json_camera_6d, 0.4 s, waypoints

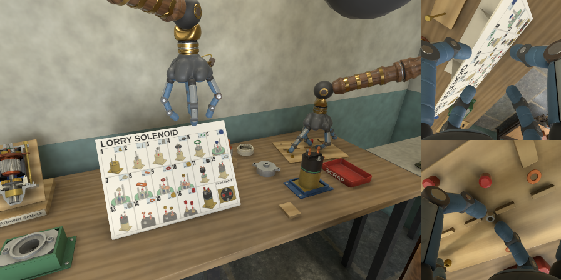R 509 33 1186, 3 90 43, 44 38 -82, 25, tips 0 -22 163, 146 0 158, 0 22 163, -146 0 157. L -56 -82 752, 3 90 43, 99 -9 13, 83, tips 0 51 179, 52 0 179, 0 -51 178, -52 0 179. Base. Camera 569, -3 -90 -43
{"right": {"position": [0.509, 0.033, 1.186], "rotation": [0.900, -0.207, 0.384, 0.436, 0.375, -0.818], "gripper": 0.025, "thumb": [0.000, -0.022, 0.163], "index": [0.146, 0.000, 0.158], "middle": [0.000, 0.022, 0.163], "ring": [-0.146, 0.000, 0.157]}, "left": {"position": [-0.056, -0.082, 0.752], "rotation": [-0.158, -0.422, 0.893, 0.987, -0.091, 0.132], "gripper": 0.083, "thumb": [0.000, 0.051, 0.179], "index": [0.052, 0.000, 0.179], "middle": [0.000, -0.051, 0.178], "ring": [-0.052, 0.000, 0.179]}, "base": [0.000, 0.000, 0.000]}

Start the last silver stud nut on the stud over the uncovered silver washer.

{"right": {"position": [0.509, 0.036, 1.187], "rotation": [0.900, -0.208, 0.384, 0.436, 0.378, -0.817], "gripper": 0.023, "thumb": [0.000, -0.020, 0.163], "index": [0.146, 0.000, 0.158], "middle": [0.000, 0.020, 0.163], "ring": [-0.146, 0.000, 0.157]}, "left": {"position": [-0.056, -0.082, 0.751], "rotation": [-0.158, -0.422, 0.893, 0.987, -0.091, 0.132], "gripper": 0.083, "thumb": [0.000, 0.051, 0.179], "index": [0.051, 0.000, 0.179], "middle": [0.000, -0.051, 0.178], "ring": [-0.052, 0.000, 0.179]}, "base": [0.000, 0.000, 0.000]}
